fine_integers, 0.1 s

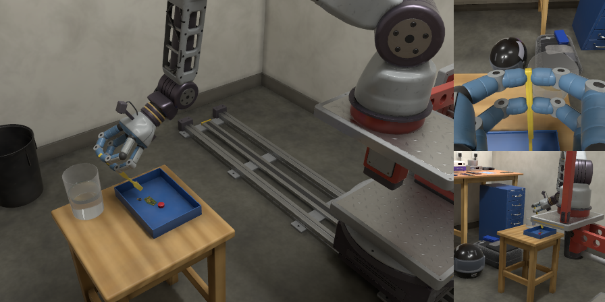R 848 -373 616, 86 2 -51, 2 -100 0, 2, tips 18 -9 130, 18 9 130, -18 9 130, -18 -9 130. Camera 1126 491 1255, -49 -66 -57, -80 59 0
84792,-37349,61644,-27152,-206,-15543,172,1840,-891,12968,1842,881,13001,-1842,905,12976,-1842,-928,12989

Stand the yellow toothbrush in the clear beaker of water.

87372,-38474,64648,-28241,1008,-14125,0,1842,834,11562,1842,-1920,10454,-1842,-1846,10666,-1842,1902,10574
